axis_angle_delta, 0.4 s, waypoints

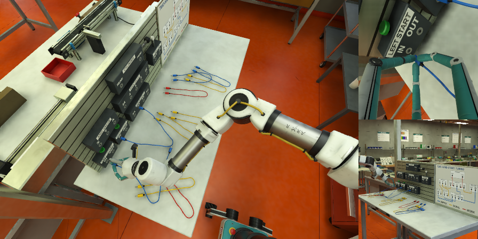R 797 -120 86, 72 -4 -69, -69 3 -72, 8, tips 0 -13 200, 9 -1 196, -9 -1 196. Base. Camera 465 0 899, 14 -47 -87, -95 -31 2

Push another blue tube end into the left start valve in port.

position: 1.3 -0.1 -0.1; rotation: 0.12 -0.58 -0.80 1.4; gripper: 1.1; thumb: 0.0 0.2 0.0; index: -2.0 -0.3 -0.8; middle: 2.0 -0.3 -0.8
base: 0.0 0.0 0.0
